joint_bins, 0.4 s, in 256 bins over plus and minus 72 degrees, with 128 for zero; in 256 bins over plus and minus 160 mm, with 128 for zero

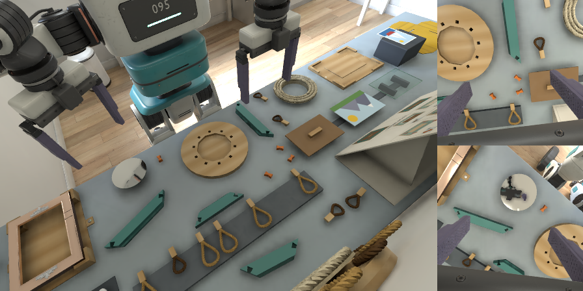R joints 102 70 -75 125 -71 108 -151, 335 -293 1041, 0 0 -100, -49 87 0, 128. L joints 105 36 -87 105 -75 98 -109, 420 131 1023, 0 0 -100, 0 100 0, 128. Torso joints 343. Base. Camera 784 -198 1420, -55 25 -79, 54 84 -11

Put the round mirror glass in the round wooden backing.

117 136 124 140 118 117 128 255 125 119 126 108 120 126 116 255 128 128 128 128
